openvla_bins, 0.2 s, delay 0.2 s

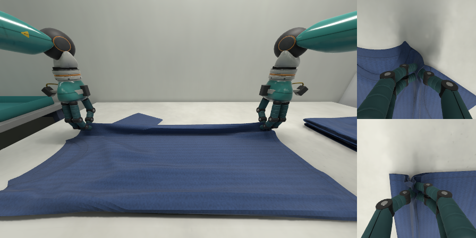R 295 20 412, 1 91 41, 2 41 -91, 0, tips 0 -9 145, 12 4 146, -12 4 146. L -313 22 411, 1 91 41, -1 -41 91, 0, tips 0 11 145, 12 -5 146, -12 -5 146. Base. Head 0 25. Camera 1035, 0 -91 -42

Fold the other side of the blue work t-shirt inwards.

129 123 120 129 127 128 0 128 128 128 128 128 128 128 128 128 128 122 119 129 128 128 0 128 128 128 128 128 128 128 128 128 128 128 128 128 128
